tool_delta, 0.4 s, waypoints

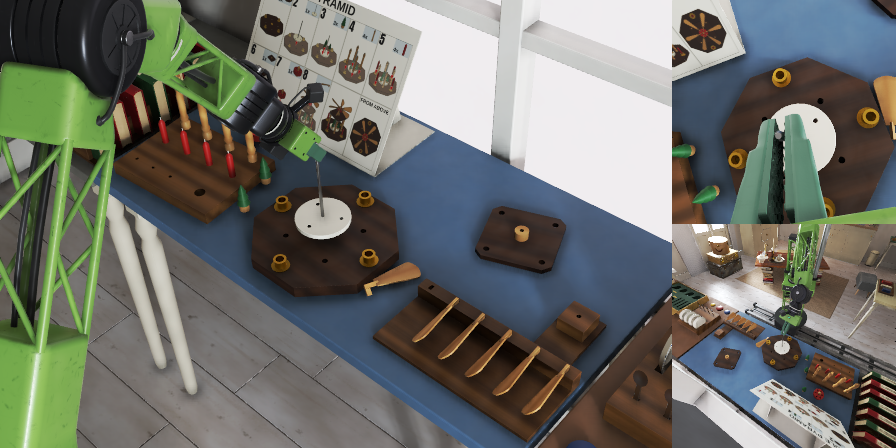R -89 987 1229, 45 81 38, 65 0 -76, 5. Base. Camera 1950, -4 68 73, 100 6 0

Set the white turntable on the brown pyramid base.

R493501509500500500495
